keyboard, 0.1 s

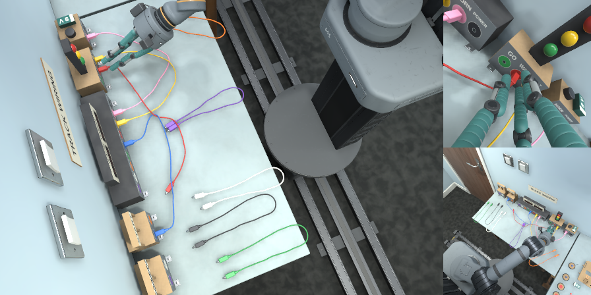R -320 1016 535, -81 47 -35, -43 -88 -19, 21. Base. Camera 1078, 0 96 26, 100 0 0

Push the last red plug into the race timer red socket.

> d14 r8 s11 q1 z5
